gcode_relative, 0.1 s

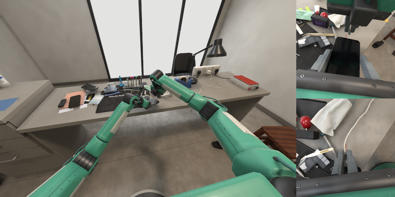R 744 -233 67, 18 -20 -96, -78 -63 -1, 8. L 691 -146 68, 44 -68 -58, -84 -54 0, 71. Camera 140 -18 565, 76 -15 -63, -20 -98 0

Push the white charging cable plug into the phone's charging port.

T1 G91 G1 X-0.5 Y0.0 Z-3.0 A2.4 B1.8 C0.0 S0.2
T2 G91 G1 X0.0 Y0.0 Z0.0 A0.0 B0.0 C0.0 S54.7
